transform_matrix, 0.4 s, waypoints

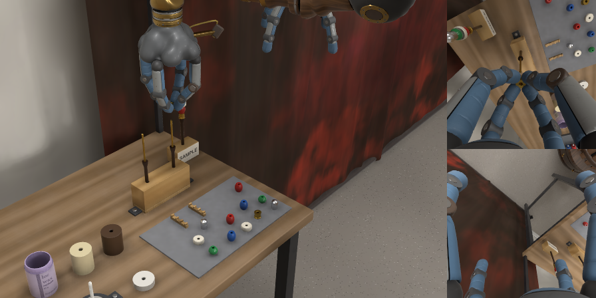R 659 -231 278, 0 0 -100, 0 100 0, 195, tips 0 -110 179, 109 0 179, 0 109 179, -109 0 179. L 667 168 230, 0 1 -100, -89 -45 0, 11, tips 0 14 179, 16 0 179, 0 -16 179, -15 0 179. Camera -237 864 852, 61 -57 -55, -68 -73 0
right matrix: -1.000 0.000 -0.002 0.659 0.000 1.000 0.000 -0.231 0.002 0.000 -1.000 0.278; gripper: 0.195; thumb: 0.000 -0.110 0.179; index: 0.109 0.000 0.179; middle: 0.000 0.109 0.179; ring: -0.109 0.000 0.179
left matrix: 0.451 -0.893 0.000 0.667 -0.893 -0.451 0.006 0.168 -0.005 -0.002 -1.000 0.230; gripper: 0.011; thumb: 0.000 0.014 0.179; index: 0.016 0.000 0.179; middle: 0.000 -0.016 0.179; ring: -0.015 0.000 0.179

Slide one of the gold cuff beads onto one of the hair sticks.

right matrix: -1.000 0.000 -0.001 0.659 0.000 1.000 -0.001 -0.231 0.001 -0.001 -1.000 0.278
left matrix: 0.452 -0.892 0.001 0.667 -0.892 -0.452 0.006 0.169 -0.005 -0.004 -1.000 0.193; gripper: 0.000; thumb: 0.000 0.009 0.176; index: 0.010 0.000 0.176; middle: 0.000 -0.009 0.175; ring: -0.008 0.000 0.175
